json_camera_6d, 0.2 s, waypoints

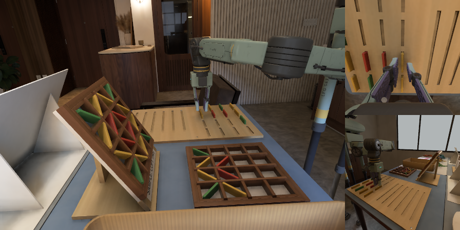R 125 -37 885, 6 92 38, -100 6 0, 21. Base. Camera 354, -5 -92 -38
{"arm": {"position": [0.125, -0.037, 0.885], "rotation": [0.025, 0.376, -0.926, -0.998, 0.062, -0.002], "gripper": 0.021}, "base": [0.000, 0.000, 0.000]}

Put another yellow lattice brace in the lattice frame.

{"arm": {"position": [0.126, -0.023, 0.890], "rotation": [0.025, 0.377, -0.926, -0.998, 0.062, -0.002], "gripper": 0.021}, "base": [0.000, 0.000, 0.000]}
